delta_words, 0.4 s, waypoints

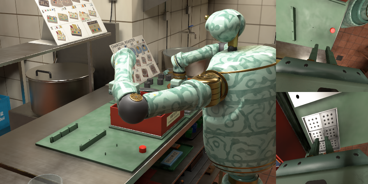R 205 650 1774, 0 100 0, 50 0 86, 19. L -56 529 1308, 0 100 0, 87 0 -49, 25. Base. Camera 1567, 0 32 95, 100 1 0

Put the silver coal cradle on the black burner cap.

R right 3 down 25 away 7 ccw 1 L right 0 tipaway 0 B500500500
